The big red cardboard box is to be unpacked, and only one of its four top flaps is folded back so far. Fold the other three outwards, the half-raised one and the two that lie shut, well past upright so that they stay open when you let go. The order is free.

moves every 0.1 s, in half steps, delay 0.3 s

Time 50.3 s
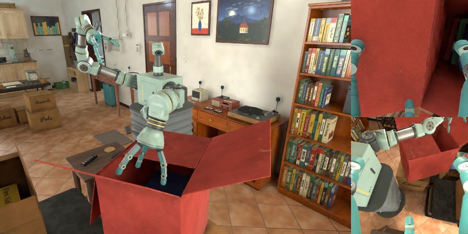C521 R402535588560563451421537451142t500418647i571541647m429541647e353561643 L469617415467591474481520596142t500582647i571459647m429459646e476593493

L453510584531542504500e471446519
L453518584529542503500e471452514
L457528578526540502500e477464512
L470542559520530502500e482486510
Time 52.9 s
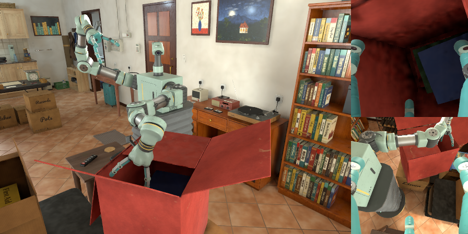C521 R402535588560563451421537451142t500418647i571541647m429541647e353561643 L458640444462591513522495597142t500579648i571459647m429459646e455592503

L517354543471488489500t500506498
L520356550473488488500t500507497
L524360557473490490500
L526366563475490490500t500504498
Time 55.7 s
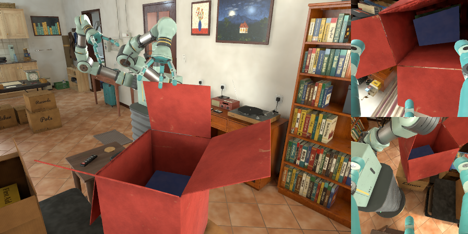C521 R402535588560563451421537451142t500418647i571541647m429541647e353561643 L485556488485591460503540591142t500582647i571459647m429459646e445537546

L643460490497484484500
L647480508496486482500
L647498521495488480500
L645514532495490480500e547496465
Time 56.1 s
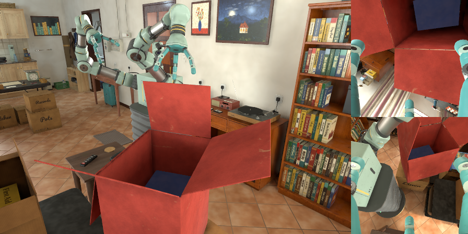C521 R402535588560563451421537451142t500418647i571541647m429541647e353561643 L502547482492591459498541591142t500582647i571459647m429459646e456531540

L642528537497492478500e543502464
L640538542497494478500
L637546546499494479500
L633552549499494479500
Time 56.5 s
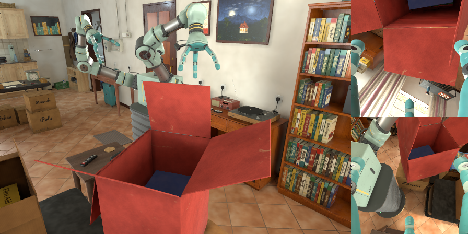C521 R402535588560563451421537451142t500418647i571541647m429541647e353561643 L528547485506590457497543590142t500582647i571459647m429459646e468528532

L630558550499494479500
L628564551499496479500
R505500496 L626568551499496479500
R516506480499498498500 L624570552500498481500e562512459
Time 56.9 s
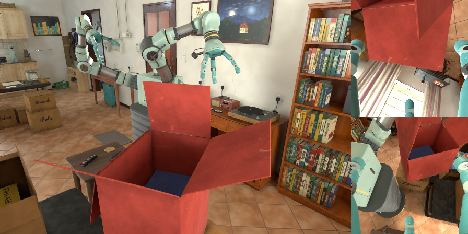C521 R402535588560563451421537451142t500418647i571541647m429541647e353561643 L550555492517588456499544590142t500582647i571459647m429459646e476529526

R529514460501496497500 L622574553500498481500e569512461
R542520439502494495500 L620576552500498481500e574512464
R550524423502494495500 L619580550502498480500e580518464
R553528416502492493500 L619582550502496482500
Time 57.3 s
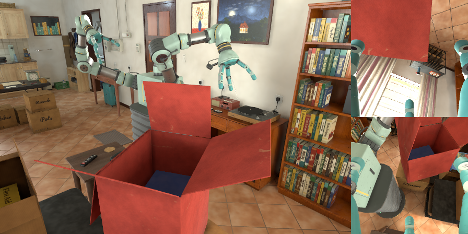C521 R404536585561563451422537450142t500418647i571541647m429541647e353562641 L569566500526586456503545589142t500582647i571459647m429459646e487530519

R554528413502492493500 L616584548502498482500
R557528414502492493500 L616584548502498482500
R555528415502492493500 L615586549500498483500
R556528417502494493500 L613586550503498484500
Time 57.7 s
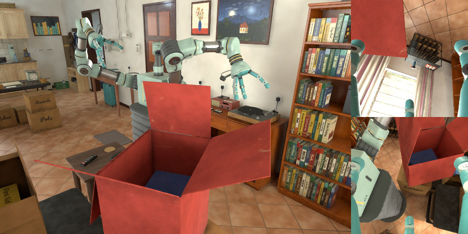C521 R412540572565562455425540448142t500418647i571541647m429541647e356565629 L589580507535583457506544590142t500582647i571459647m429459646e502533514

R555528415502494493500 L612588548503498484500
R555528415502494493500e539526423 L611590546503498484500
R554528413501492491500 L610592542503500484500
R555530415501492491500 L611592540504500486500
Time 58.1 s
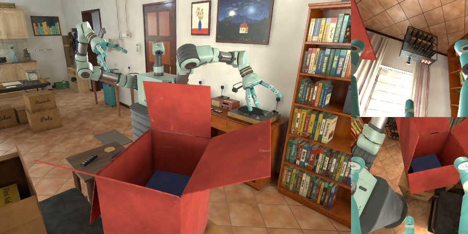C521 R421545558569560459429544446142t500418647i571541647m429541647e361568617 L607594514542580458510542590142t500582647i571459647m429459646e519537511

R555528415500492494500 L611592540504500486500
R555530415500494494500 L611594538506498487500e609596490
R555528415500494494500 L611596538506498487500e605620485
R555528415502492493500 L611596533507498489500e600646482
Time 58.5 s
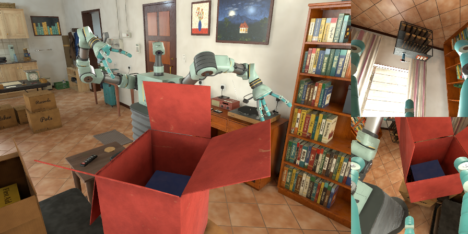C521 R428549546572557462433547443142t500418647i571541647m429541647e366571608 L623606519547578459513540591142t500582647i571459647m429459646e534543510

R555528415502492493500 L610596531507500489500e595648492
R555528415502492493500 L612596529507500489500e588654503
R555528415502494493500 L611596527509500490500e582650518
R553528416502494493500 L612594524510498492500
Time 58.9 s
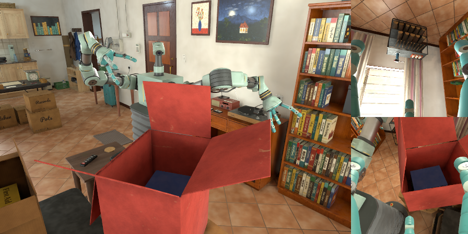C521 R438555530576555466437551441142t500418647i571541647m429541647e377573595 L643624525553576463514535593142t500582647i571459647m429459646e555566508

R553528416500494494500 L615594521511498494500
R555528415500492494500 L615590515513496495500
R551526423500494494500 L607582509515496499500
R541522441501496496500 L582560503
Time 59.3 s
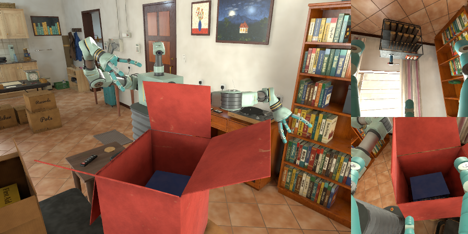C521 R447559516580552470442554439142t500418647i571541647m429541647e388573587 L661639528556576467516529594142t500582647i571459647m429459646e568590512

R530518460501496497500 L555540500509498501500
R526514476502496499500e557464488 L534522501
R515508482501498497500e548452498 L525512500504498501500
R505500485e538456506 L516508503
